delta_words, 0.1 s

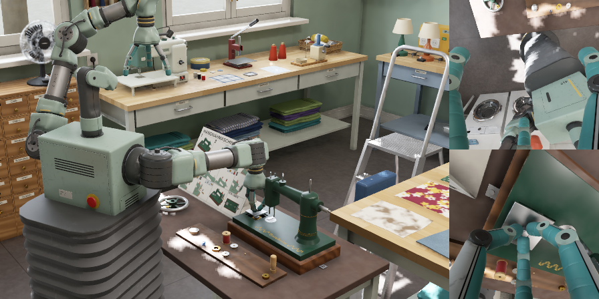R 122 1056 2083, 3 100 -6, 62 -7 -78, 7, tips 0 -10 146, 11 6 147, -11 5 146. L -265 487 2012, 0 100 0, 89 0 -46, 142, tips 0 82 147, 71 -41 147, -71 -41 147. Base. Camera 1150, 0 36 93, 100 0 0

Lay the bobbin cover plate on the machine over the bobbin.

R right 3 down 2 tipright 1 close 7t500505498i490496495m509496495 L left 1 near 1 B500500500
